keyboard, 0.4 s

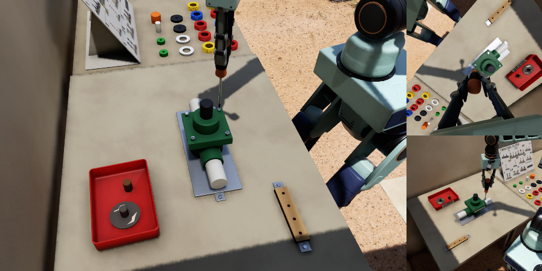R 48 445 664, 0 100 0, -29 0 -96, 31. Base. Camera 717, 0 74 67, 100 -1 0

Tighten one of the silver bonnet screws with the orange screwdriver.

> d1 f6 s2 e35 x31
